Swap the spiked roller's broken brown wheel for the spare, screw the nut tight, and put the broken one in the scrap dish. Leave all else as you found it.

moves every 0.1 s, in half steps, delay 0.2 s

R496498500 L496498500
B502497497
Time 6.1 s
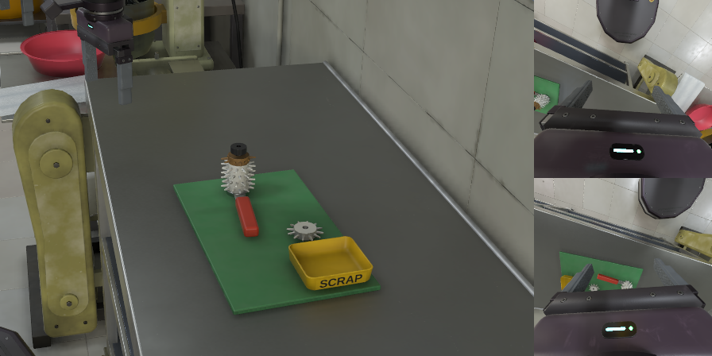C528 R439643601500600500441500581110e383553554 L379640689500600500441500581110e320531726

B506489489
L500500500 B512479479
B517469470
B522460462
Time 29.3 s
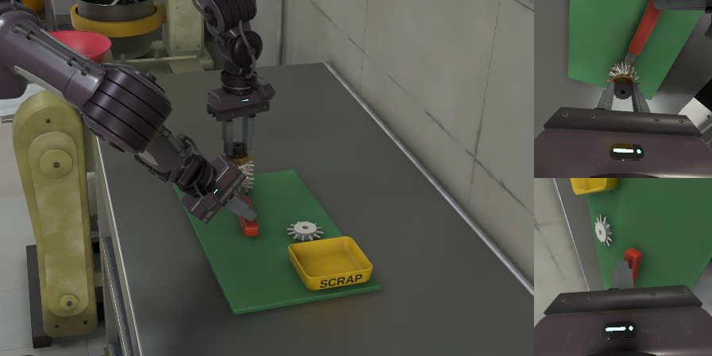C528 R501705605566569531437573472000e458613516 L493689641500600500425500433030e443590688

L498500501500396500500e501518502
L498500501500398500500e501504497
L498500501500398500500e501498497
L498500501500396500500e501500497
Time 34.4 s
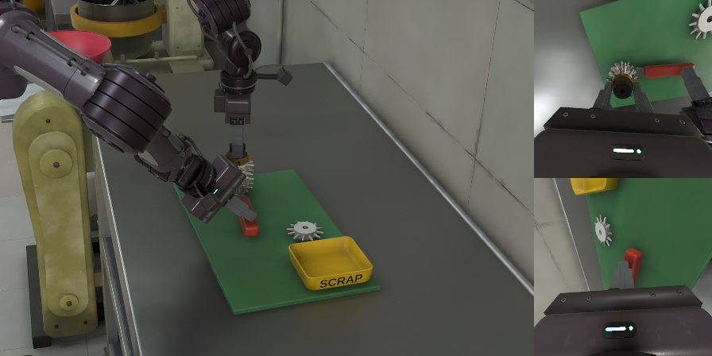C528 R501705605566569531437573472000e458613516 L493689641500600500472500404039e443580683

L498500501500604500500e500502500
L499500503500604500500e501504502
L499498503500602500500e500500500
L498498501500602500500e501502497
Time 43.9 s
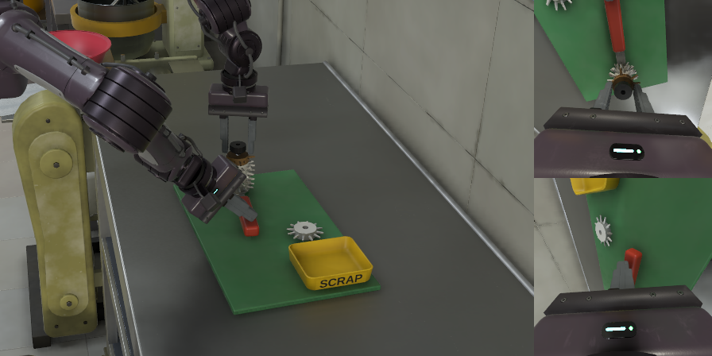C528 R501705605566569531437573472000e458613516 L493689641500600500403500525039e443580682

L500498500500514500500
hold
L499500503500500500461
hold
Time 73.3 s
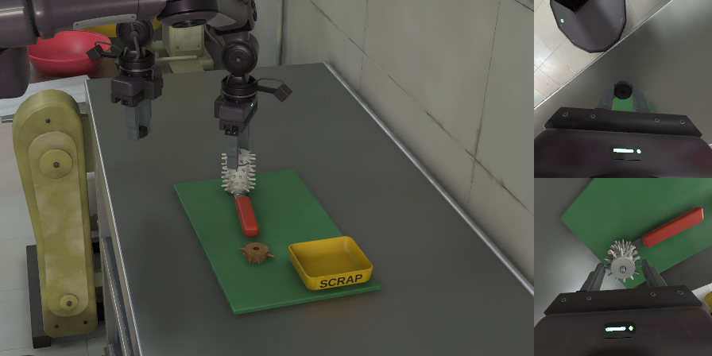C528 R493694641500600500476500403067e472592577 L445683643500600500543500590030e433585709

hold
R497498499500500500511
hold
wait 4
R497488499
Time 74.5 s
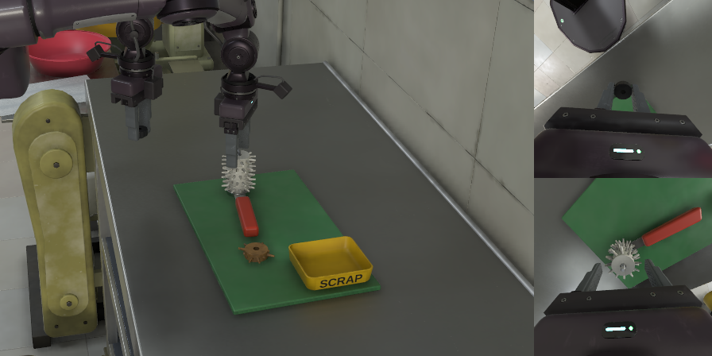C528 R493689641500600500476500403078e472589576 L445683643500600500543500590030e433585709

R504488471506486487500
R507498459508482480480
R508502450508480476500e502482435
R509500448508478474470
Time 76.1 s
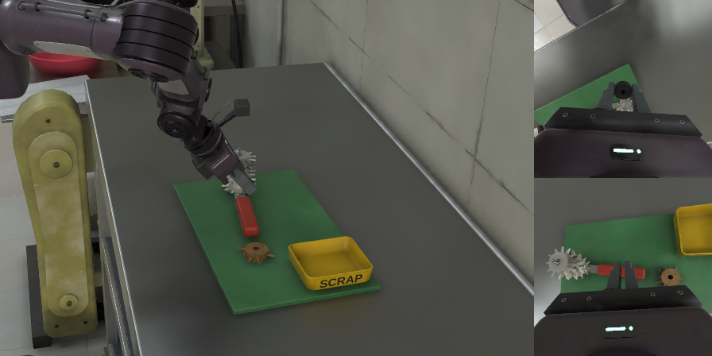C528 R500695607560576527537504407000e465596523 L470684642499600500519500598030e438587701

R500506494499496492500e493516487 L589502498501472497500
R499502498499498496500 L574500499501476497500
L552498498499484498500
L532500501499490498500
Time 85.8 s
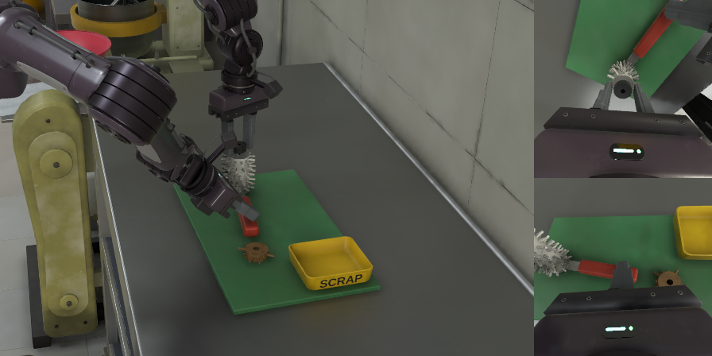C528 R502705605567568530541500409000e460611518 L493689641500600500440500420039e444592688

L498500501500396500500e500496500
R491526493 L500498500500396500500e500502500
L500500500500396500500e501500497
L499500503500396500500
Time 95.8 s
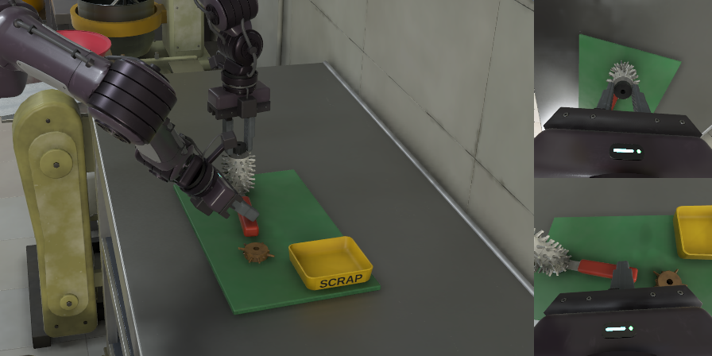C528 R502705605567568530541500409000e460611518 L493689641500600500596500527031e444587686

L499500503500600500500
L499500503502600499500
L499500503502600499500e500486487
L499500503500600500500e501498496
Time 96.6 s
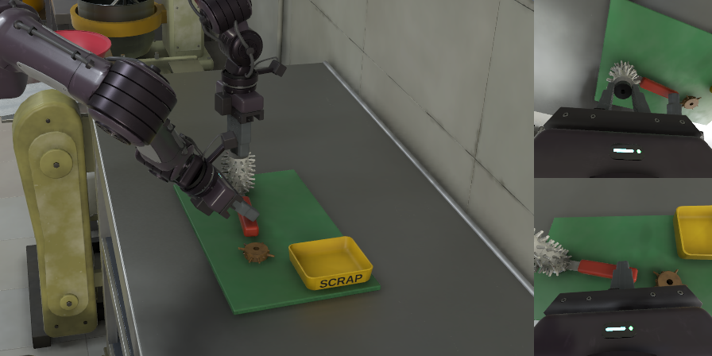C528 R502705605567568531541500409000e460611518 L493689641500600500521500402031e443581683

L499500503500600500500e501502497
L499500503502600499500e501500496
L499500503500602500500e501502497
L499500503500602500500e502506499
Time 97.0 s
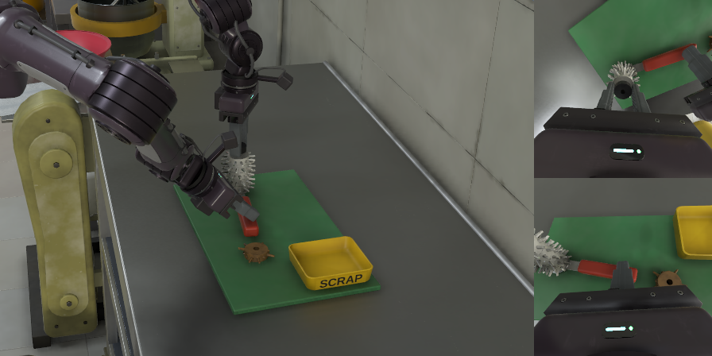C528 R502705605567568531541500409000e460611518 L493689641500600500456500410031e443581682

L499500503500600500500e500502500
L499500503500600500500e499498498
L499500503500600500500e499498498
L499500504500600500500e501502497
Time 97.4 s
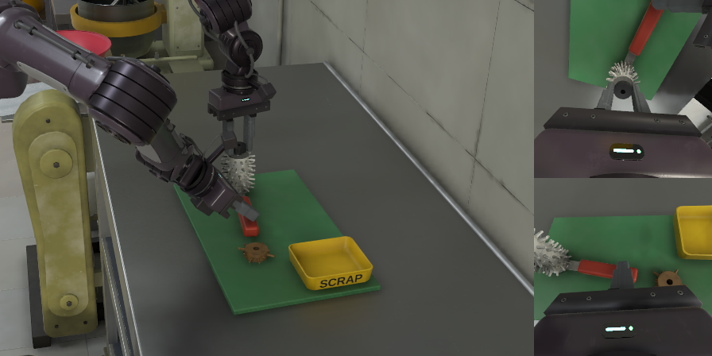C528 R502705605567568531541500409000e460611518 L493689641500600500406500466031e443581682

L501500504500600500500e501498496
L501500502500600500500
L501500502499600498500
L501500502499578498500
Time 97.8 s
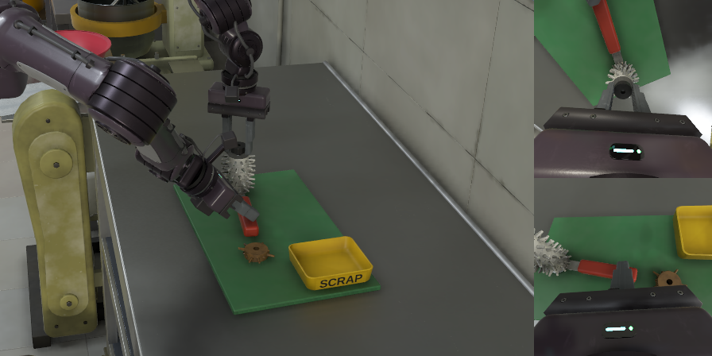C528 R502705605567568530541500409000e460611518 L493689641499600500409500541031e443579681

L501500504500538500500
hold
hold
hold
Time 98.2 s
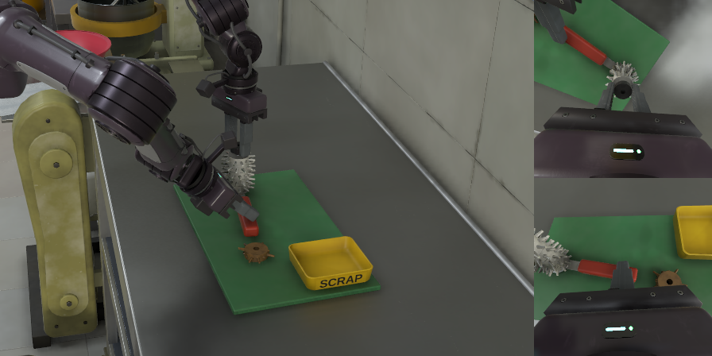C528 R502705605567568531541500409000e460611518 L493689641499600500436500577031e443576679

hold
L501500502499498498510
L501500502499498498508
L501500502500500500500
hold
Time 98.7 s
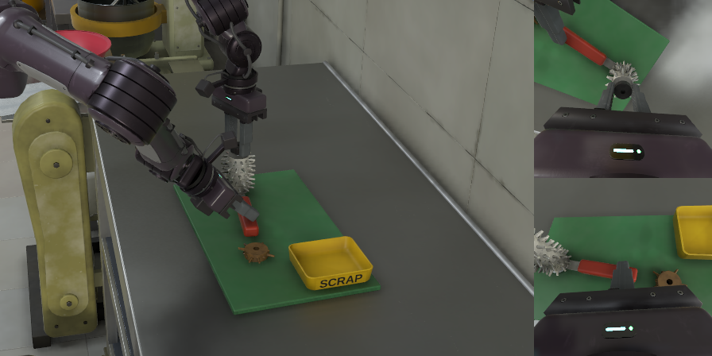C528 R502705605567568530541500409000e460611518 L493689641500600500436500577040e443576679

hold
hold
L500500500500474500500
L500500500500430500500
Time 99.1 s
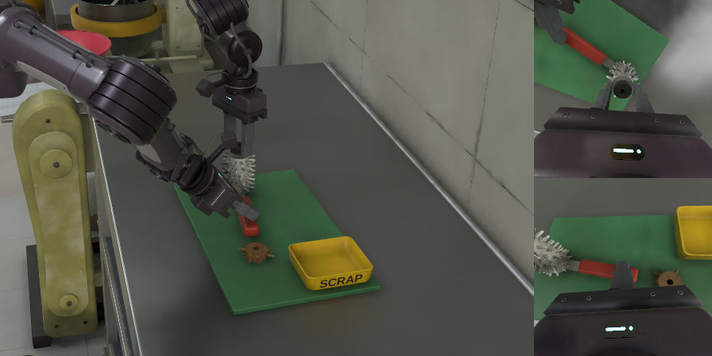C528 R502705605567568531541500409000e460611518 L493689641500600500436500577039e443576679

L499500503500402500500
L499500503500394500500
L499500503500392500500
L501500502499392498500
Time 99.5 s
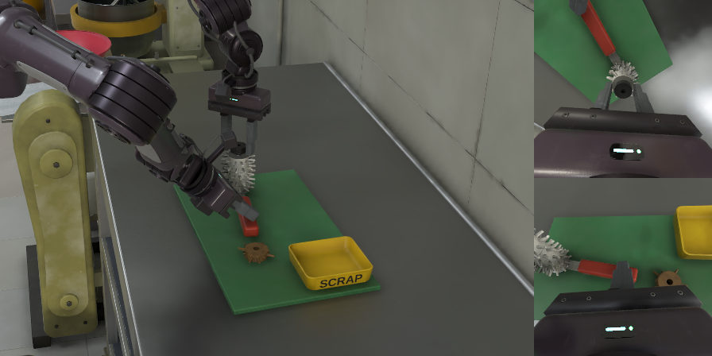C528 R502705605567568530541500409000e460611518 L493689641500600500402500522039e443581683

L500500500499392498500
L498502501500392500500
L498502501500390500500
L500500500500392500500
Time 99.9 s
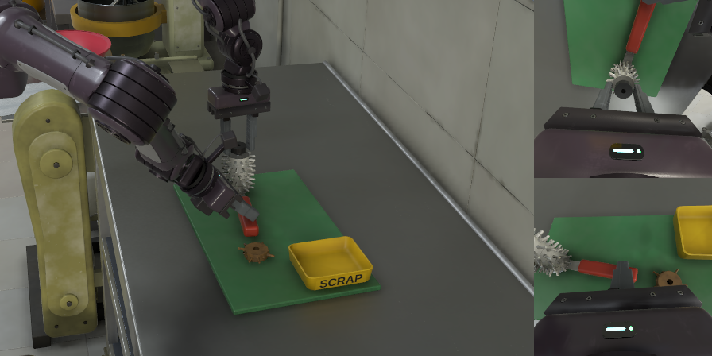C528 R502705605567568530541500409000e460611518 L493689641500600500418500443039e444588687

L500500500500392500500
L501500502500392500500e501512502
L501500502500392500500e501500497
L500500500500392500500e501500497
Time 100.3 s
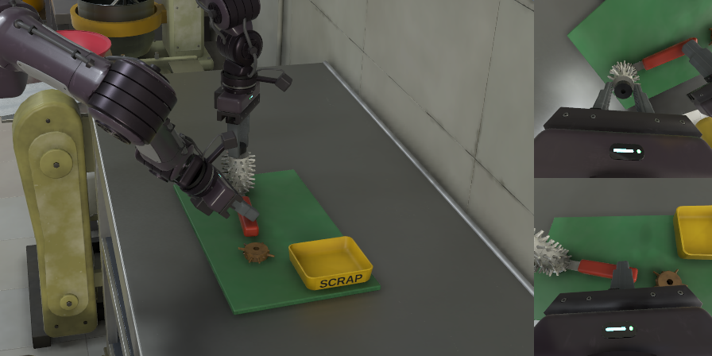C528 R502705605567568530541500409000e460611518 L493689641500600500487500401039e443594689

L498500501500392500500e501502496
L498500501500392500500e501500496
L500500500500392500500e501500497
L500500500500392500500e501498497
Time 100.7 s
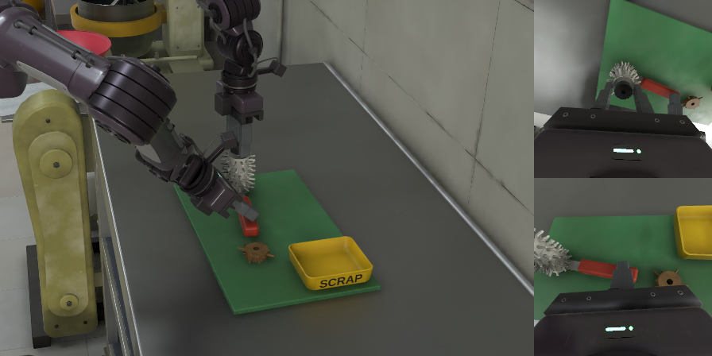C528 R502705605567568531541500409000e460611518 L493689641500600500564500423039e443593689

L498500501500392500500e501504496
L498500501500392500500e501502496
L501500502500392500500e501500502
L501500502500392500500e501500502
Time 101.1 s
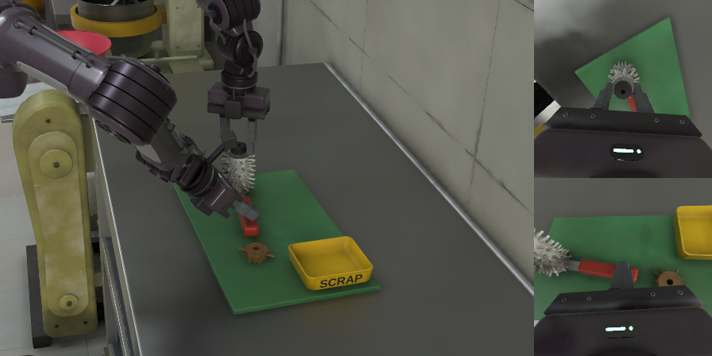C528 R502705605567568531541500409000e460611518 L493689641500600500600500506039e444593689

L501500502500390500500e501500502
L498500501500390500500e501502496
L498500501500416500500e501492496
L500500500498462501500
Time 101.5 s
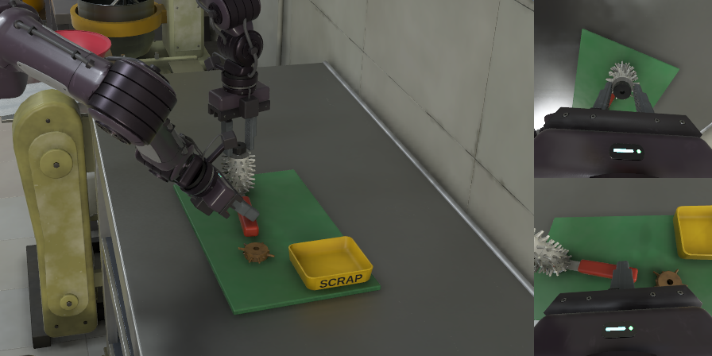C528 R502705605567568531541500409000e460611518 L493689641500600500571500571039e444593689

hold
L499500503500500500500
L499500503500500500461
hold
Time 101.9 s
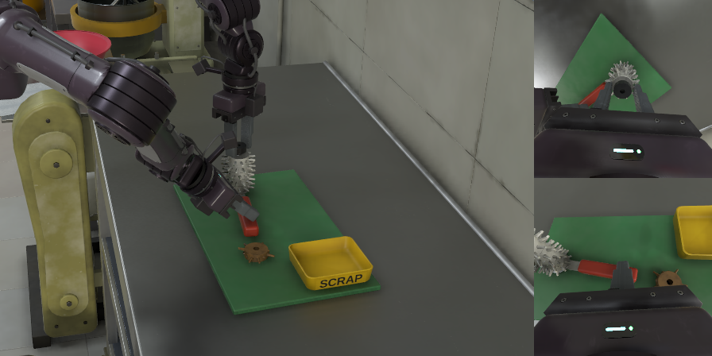C528 R502705605567568531541500409000e460611518 L493689641500600500557500582039e443592689

hold
hold
hold
hold
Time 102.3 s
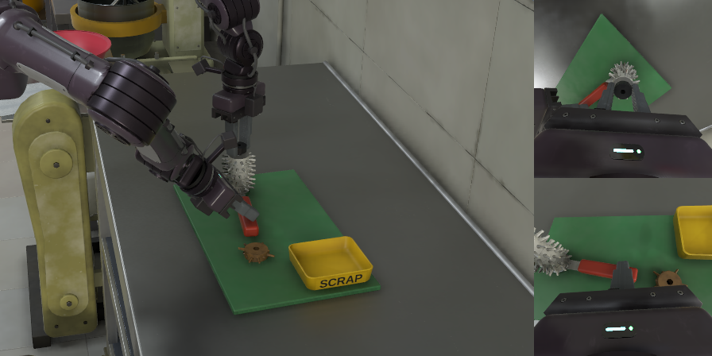C528 R502705605567568531541500409000e460611518 L493689641500600500557500582030e443592689

L501500502500524500500
L501500502500568500500
L501500502502598499500
L500500500502608499500e501468480
L500500500500608500500
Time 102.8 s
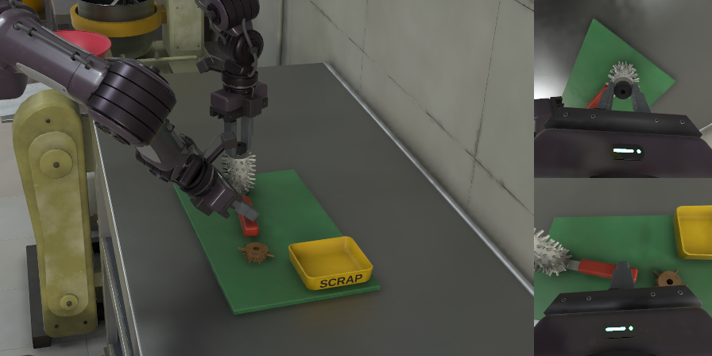C528 R502705605567568530541500409000e460611518 L493689641500600500581500558030e444590687

L498500501500608500500
L498500501500608500500e499470479
L498500501500608500500
L498500501500608500500e499486490
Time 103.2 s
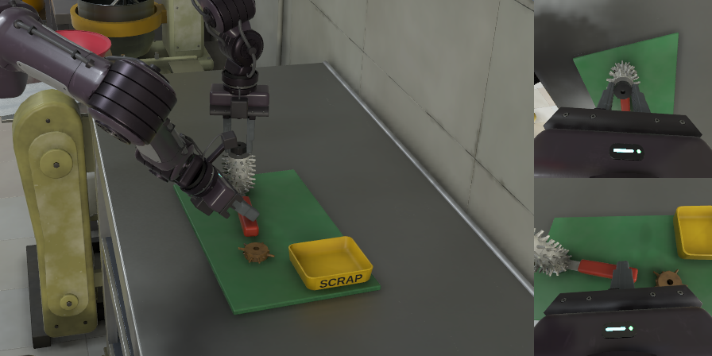C528 R502705605567568530541500409000e460611518 L493689641500600500595500469030e443583684

L498500501500608500500e499498498
L499500503500608500500e502506499
L499500503500608500500e501508504
L499500503500608500500e501504502
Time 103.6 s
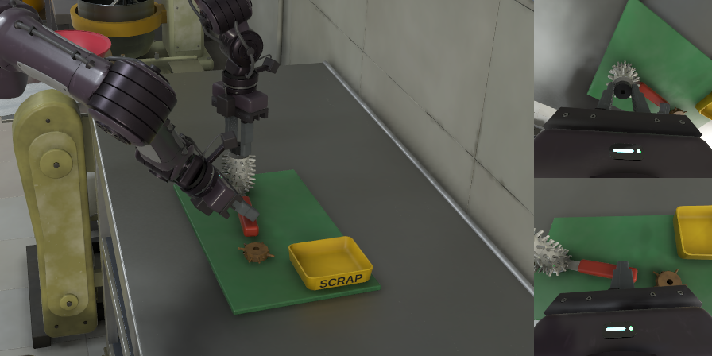C528 R502705605567568530541500409000e460611518 L493689641500600500542500409030e443581682

L499500503500608500500e499498498
L499500503500608500500e499498498
L499500503500608500500e500502500
L499500503500608500500e500500500
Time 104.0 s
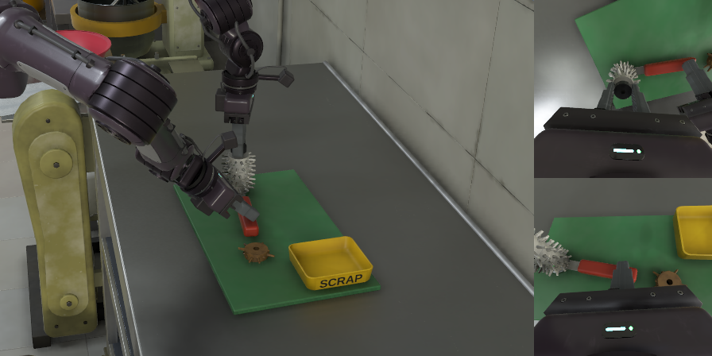C528 R502705605567568531541500409000e460611518 L493689641500600500471500404030e443581682

L499500503500608500500e500500500
L499500503500608500500e501504502
L499500503500610500500e501504502
L499500503500608500500e501504502
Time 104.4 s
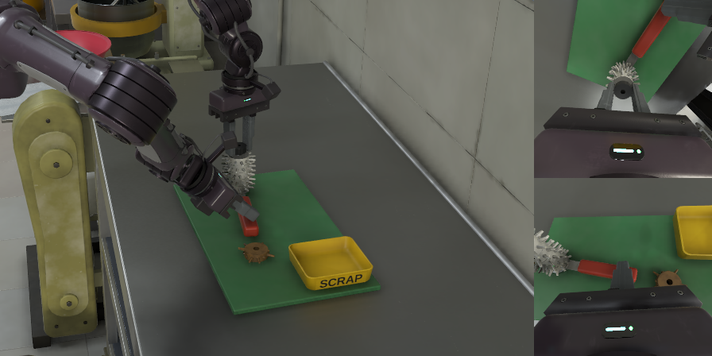C528 R502705605567568530541500409000e460611518 L493689641500600500410500456030e443581682

L499500503500608500500
L499500504500608500500
L499500504500608500500
L499500504500584500500
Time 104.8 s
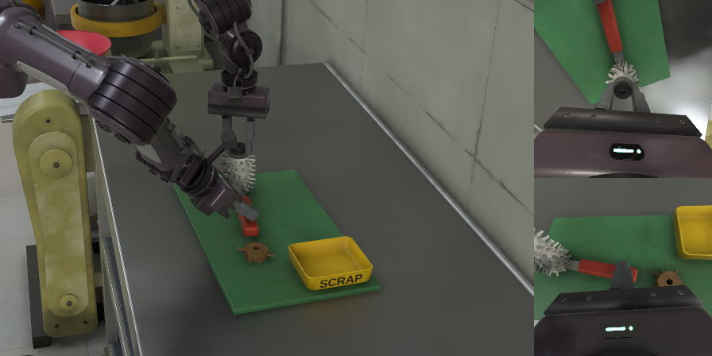C528 R502705605567568530541500409000e460611518 L493689641500600500407500537030e443578681

L499500504500540500500
hold
hold
hold
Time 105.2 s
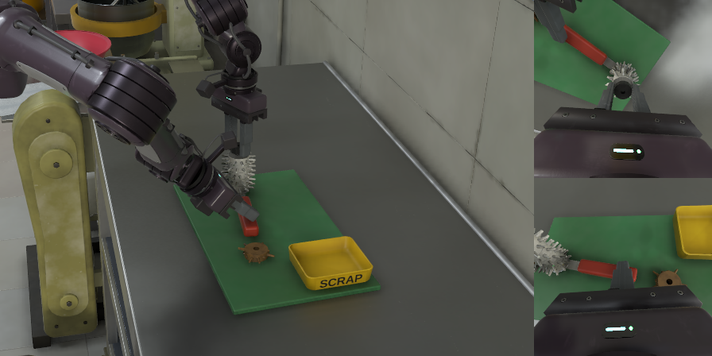C528 R502705605567568531541500409000e460611518 L493689641500600500435500576030e442575678

hold
L501500502500500500510
L501500502500500500509
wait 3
L499500503
L498500501500476500500
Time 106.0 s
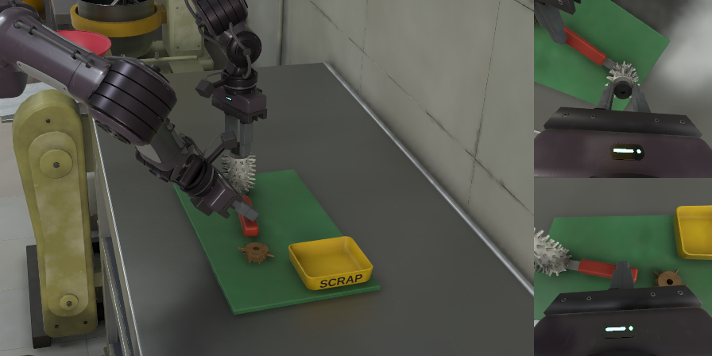C528 R502705605567568531541500409000e460611518 L493689641500600500436500577039e442575678

L500500500500434500500
L500500500500404500500
L501500502500396500500
L501500502500396500500
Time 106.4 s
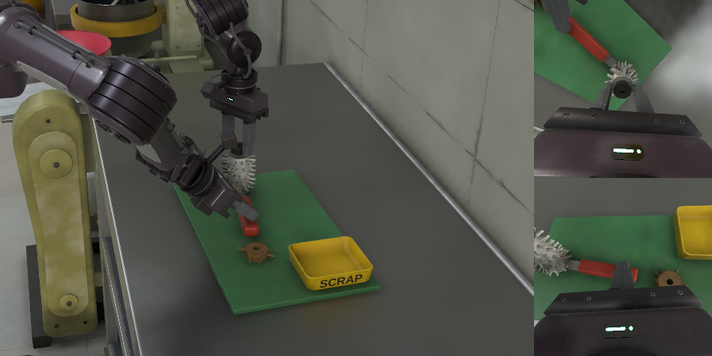C528 R502705605567568531541500409000e460611518 L493689641500600500409500542039e443579681

L498500501500396500500
L498500501500396500500
L498500501500396500500
L500502500500396500500
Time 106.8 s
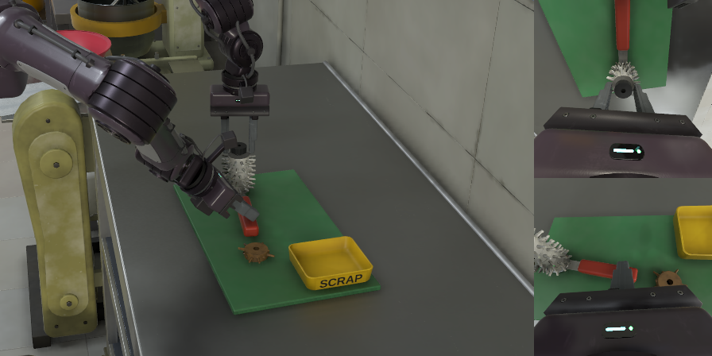C528 R502705605567568530541500409000e460611518 L493689641500600500406500465039e444585685

L501502502500396500500
L501500502500396500500
L500500500500396500500
L498500501500396500500e499512504
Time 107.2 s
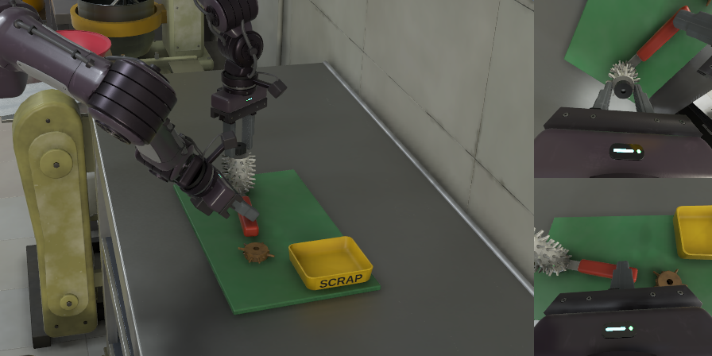C528 R502705605567568530541500409000e460611518 L493690641500600500451500413039e444592688

L498500501500396500500e501498496
L500500500500396500500e501502496
L500500500500396500500e501498497
L498500501500396500500
